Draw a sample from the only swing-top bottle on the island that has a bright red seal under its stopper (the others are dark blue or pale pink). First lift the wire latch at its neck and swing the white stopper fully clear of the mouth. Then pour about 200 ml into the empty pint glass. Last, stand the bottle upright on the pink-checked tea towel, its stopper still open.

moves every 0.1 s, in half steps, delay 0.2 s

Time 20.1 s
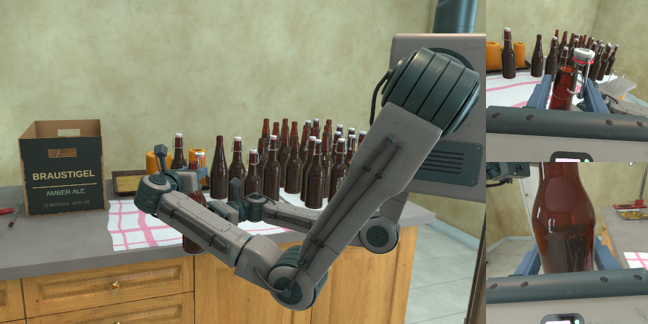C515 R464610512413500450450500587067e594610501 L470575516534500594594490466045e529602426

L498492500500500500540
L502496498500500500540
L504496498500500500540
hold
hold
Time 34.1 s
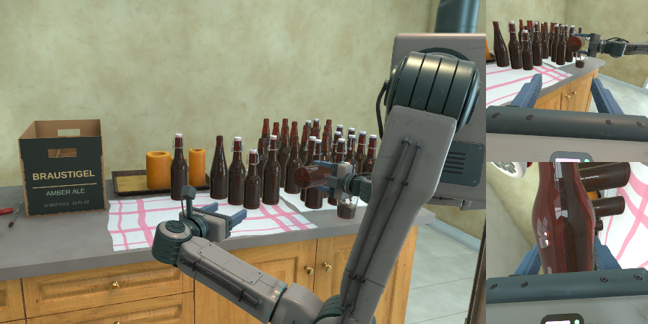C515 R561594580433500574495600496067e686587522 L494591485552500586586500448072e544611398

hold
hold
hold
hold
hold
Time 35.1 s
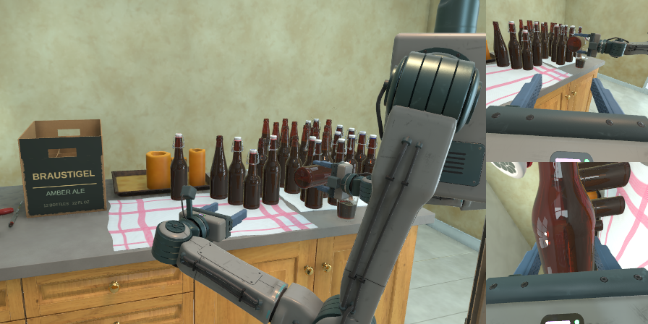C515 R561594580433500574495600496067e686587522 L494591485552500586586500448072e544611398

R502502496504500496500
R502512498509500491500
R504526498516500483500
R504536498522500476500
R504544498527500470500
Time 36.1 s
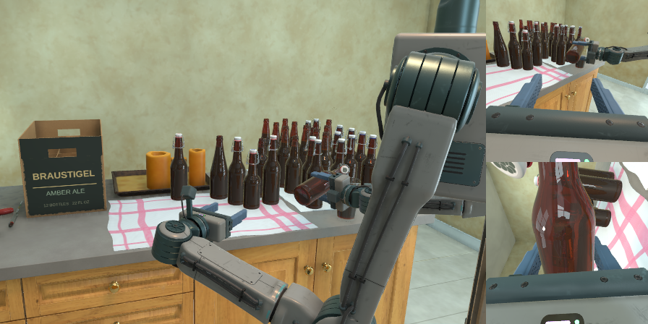C515 R562605580433500574520596518067e684590516 L494591485552500586586500448072e544611398

R512522505533500465500
R512518505531500465500
R513514507531500465500
R513510507531500465500
R515504509533500465500
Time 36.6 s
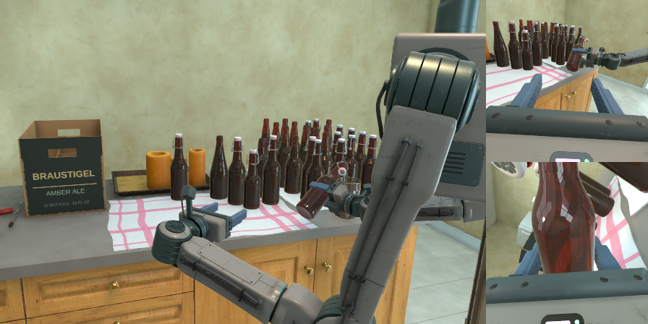C515 R564612582433500574546579541067e684589516 L494591485552500586586500448072e544611398

R517498512533500465500
R519492514533500465500
R519488514533500465500
R509488515533500465500
R491488515533500465500
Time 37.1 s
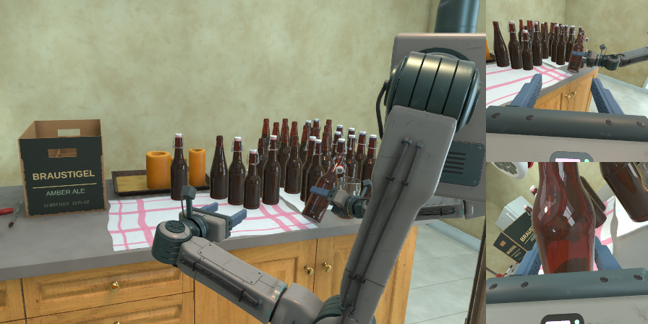C515 R566613585433500574561556556067e687586521 L494591485552500586586500448072e544611398

R454488518533500465500
R420490521533500465500
R390490522533498467500
R374490523531498469500
R366490522524496474500
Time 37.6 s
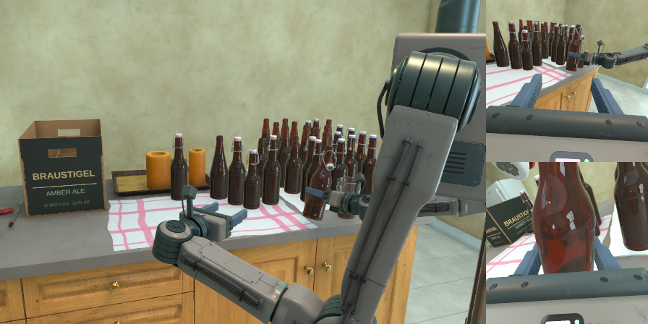C515 R559612589433500574572524565067e678593523 L494591485552500586586500448072e544611398

R362490522520496480500
R362492522513496487500
R362492522
R370494521502498496500
R384500518
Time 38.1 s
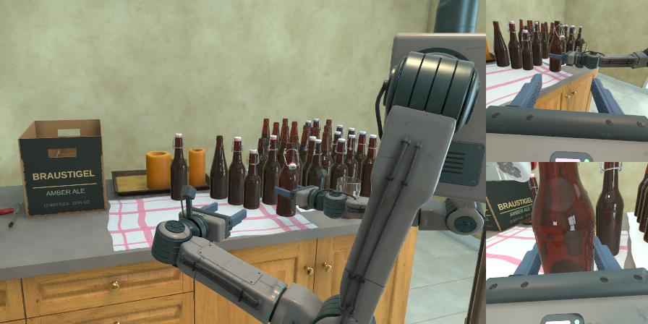C515 R532612595432500573573502568067e650607521 L494591485552500586586500448072e544611398

R419514511500498500500
R451528504
R482534500
R496532498
R502526498
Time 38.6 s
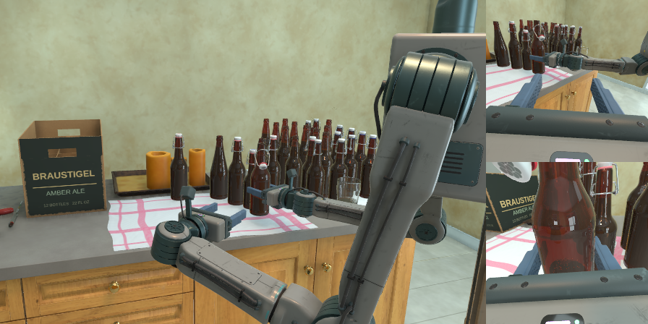C515 R512615598431500572572500569067e632612520 L493591485552500586586500448072e544611398

R502522496
hold
R500504496
hold
hold
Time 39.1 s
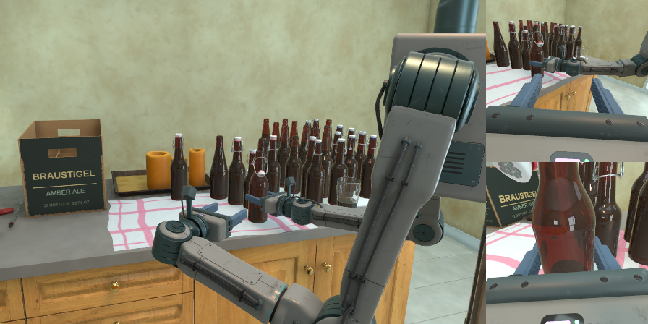C515 R512620598431500572572501569067e631612519 L494591485552500586586500448072e544611398

hold
hold
hold
R502496500
hold
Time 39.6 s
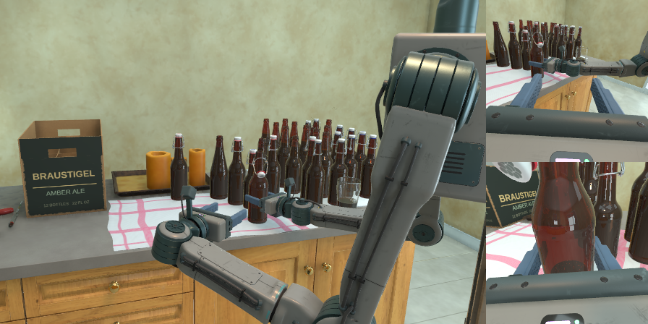C515 R512621598431500572572501569067e631612519 L494591485552500586586500448072e544611398

hold
hold
R502498498500500498528
hold
hold
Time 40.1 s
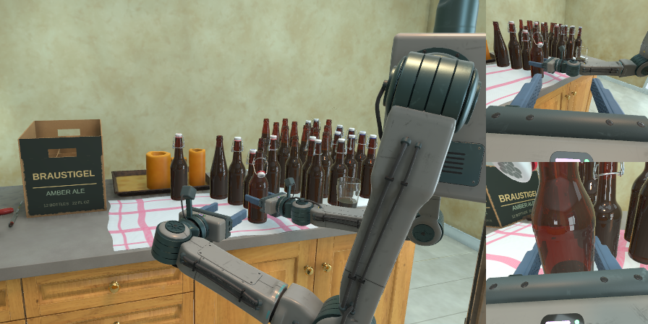C515 R512621599431500572572501569067e631612519 L494591485552500586586500448072e544611398

hold
hold
hold
R504498498
R513496489
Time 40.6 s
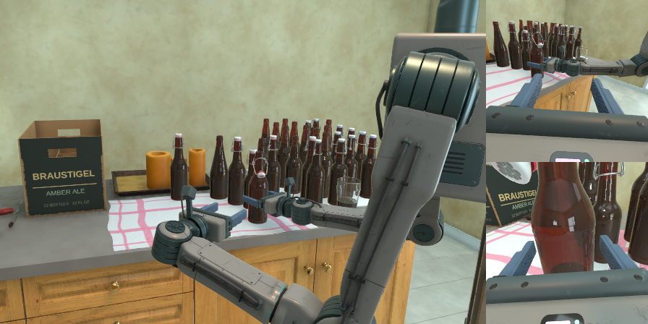C515 R512621598431500572572500569095e631612519 L494591484552500586586500448072e544611398

R524494476
R540492459
R553490444
R564490433
R571488428
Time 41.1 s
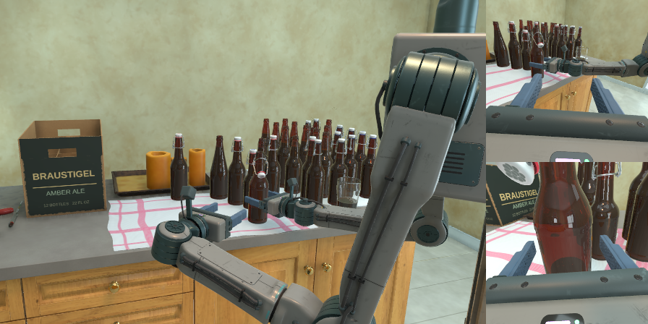C515 R516620595431501572572500569095e637612515 L494591485552500586586500448072e544611398

R568488430
R564490435
R551492448
R538492461
R522494476
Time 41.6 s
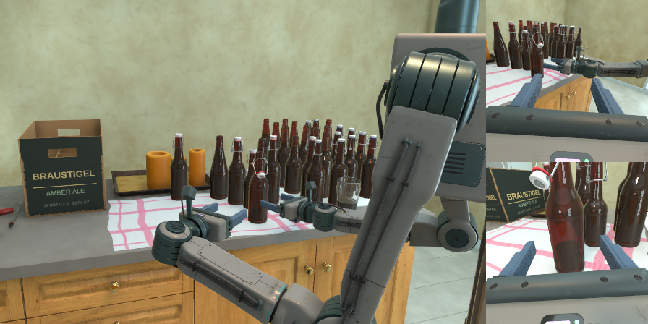C515 R530619580431501572572500569095e650609503 L494591484552500586586500448072e544611398

hold
hold
hold
hold
hold
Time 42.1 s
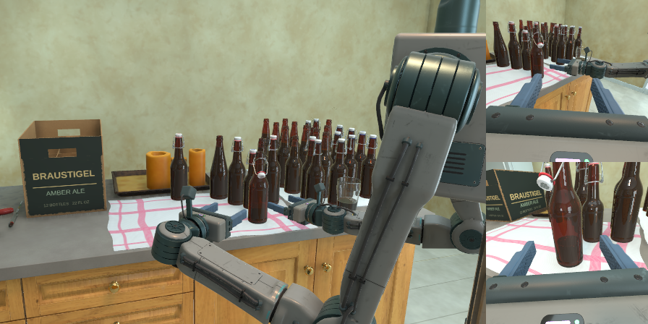C515 R533618577431500572572500569095e653608500 L494591484552500586586500448072e544611398

hold
hold
hold
hold
hold
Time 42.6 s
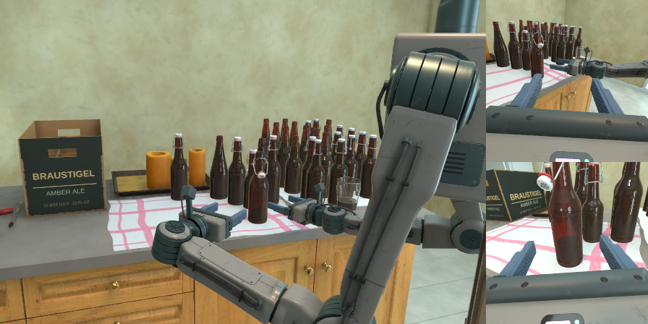C515 R533618577431500572572500569095e653608500 L494591484552500586586500448072e544611398

hold
hold
hold
hold
hold
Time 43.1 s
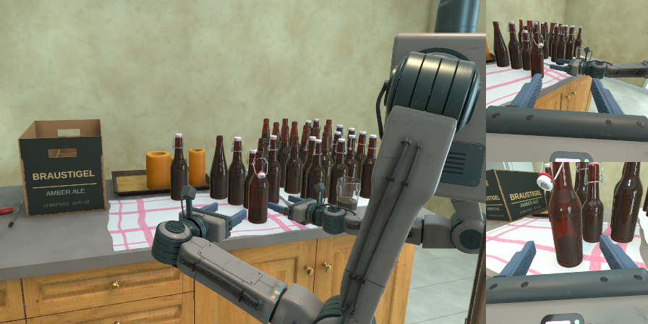C515 R533618577431500572572500569095e653608500 L494591484552500586586500448072e544611398

hold
hold
hold
hold
hold
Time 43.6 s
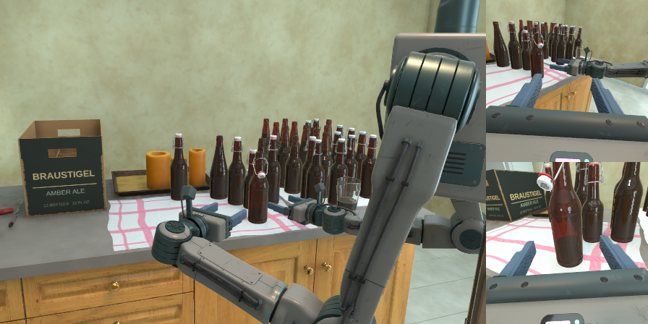C515 R533618577431500572572500569095e653608500 L494591484552500586586500448072e544611398

done
